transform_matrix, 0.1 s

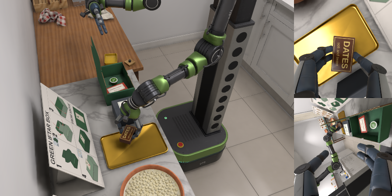R 549 -165 1119, -6 90 -44, -17 -44 -88, 71, tips 0 -45 145, 12 44 146, -12 43 146. L 584 360 887, 21 27 -94, 78 -62 0, 45, tips 0 31 145, 12 -31 147, -12 -31 146. Base. Camera 753 1055 1837, -24 -65 -72, -94 35 0
right matrix: 0.983 -0.170 -0.065 0.549 -0.017 -0.440 0.898 -0.165 -0.181 -0.882 -0.436 1.119; gripper: 0.071; thumb: 0.000 -0.045 0.145; index: 0.012 0.044 0.146; middle: -0.012 0.043 0.146
left matrix: 0.586 0.782 0.214 0.584 0.734 -0.624 0.268 0.360 0.343 0.000 -0.939 0.887; gripper: 0.045; thumb: 0.000 0.031 0.145; index: 0.012 -0.031 0.147; middle: -0.012 -0.031 0.146
base: 0.000 0.000 0.000

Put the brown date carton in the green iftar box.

right matrix: 0.983 -0.170 -0.064 0.549 -0.017 -0.440 0.898 -0.166 -0.181 -0.882 -0.435 1.119; gripper: 0.072; middle: -0.012 0.044 0.146
left matrix: 0.675 0.696 0.246 0.577 0.654 -0.718 0.238 0.333 0.342 0.000 -0.940 0.930; gripper: 0.030; thumb: 0.000 0.017 0.141; index: 0.012 -0.018 0.144; middle: -0.012 -0.018 0.144
